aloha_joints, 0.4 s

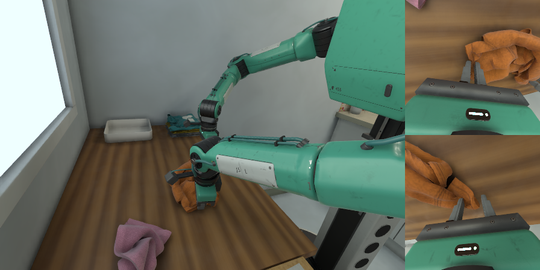R joints 56 50 -90 101 64 -67 52, 507 -260 799, 0 5 -100, 6 -100 -5, 42. L joints 66 21 -99 79 78 -57 57, 583 21 799, -2 -25 -97, -5 -97 25, 10. Torso joints 741. Base. Camera 697 457 1227, -21 -89 -41, -98 19 8
[1.147, 0.364, -1.729, 1.384, 1.363, -0.995, 0.993, 0.09, 0.984, 0.873, -1.578, 1.760, 1.119, -1.167, 0.906, 0.38, 0.741, 0.000, 0.000, 0.000]

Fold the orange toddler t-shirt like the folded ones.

[1.147, 0.364, -1.729, 1.385, 1.364, -0.997, 0.993, 0.04, 0.984, 0.873, -1.578, 1.760, 1.119, -1.167, 0.906, 0.38, 0.741, 0.000, 0.000, 0.000]
